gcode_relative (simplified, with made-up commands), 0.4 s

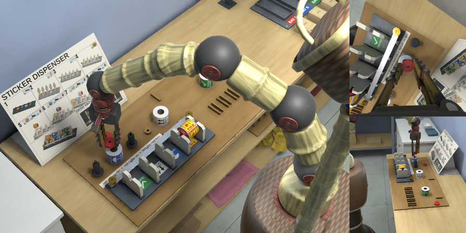R 663 190 132, 1 1 -100, 91 42 1, 37. Base. Camera -101 821 1492, 38 -49 -79, -80 -60 -1

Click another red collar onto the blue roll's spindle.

G91 G1 X-1.1 Y-2.2 Z-10.6 A-0.2 B-0.3 C-0.5 S27.0
